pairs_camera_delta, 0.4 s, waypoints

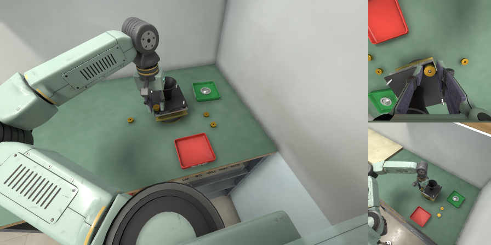R -105 -64 561, 1 61 79, -100 -2 3, 31. Base. Head -15 52. Camera 520, 0 -62 -79

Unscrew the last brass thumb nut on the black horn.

rotation rx=-0.4 ry=+4.5 rz=+6.4 grip=-16 | base forward=+0 left=+0 turn_left=+0.0
